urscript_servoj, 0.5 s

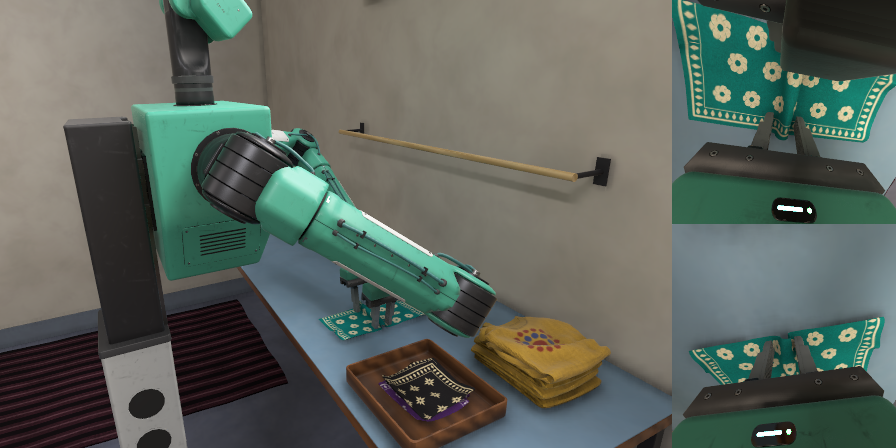R joints 54 24 -88 100 56 -76 -12, 470 -15 14, 0 12 -99, -100 0 0, 31. L joints 82 26 -124 105 71 -49 -4, 470 85 14, 0 -12 -99, -100 0 0, 31. Torso joints 737. Base. Camera -109 -902 637, 43 85 -31, 89 -46 -3
servoj([0.9382, 0.4191, -1.5362, 1.7473, 0.9834, -1.3350, -0.2171]) # right
rq_move(183) # right
servoj([1.4251, 0.4624, -2.1617, 1.8275, 1.2400, -0.8618, -0.0712]) # left
rq_move(183) # left
set_torso([0.737])
set_base([0.000, 0.000, 0.0000])

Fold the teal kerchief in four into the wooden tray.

servoj([0.9391, 0.4128, -1.5391, 1.7399, 0.9845, -1.3413, -0.2165]) # right
rq_move(199) # right
servoj([1.4225, 0.4622, -2.1625, 1.8242, 1.2403, -0.8598, -0.0737]) # left
rq_move(199) # left
set_base([0.000, 0.000, -0.0001])
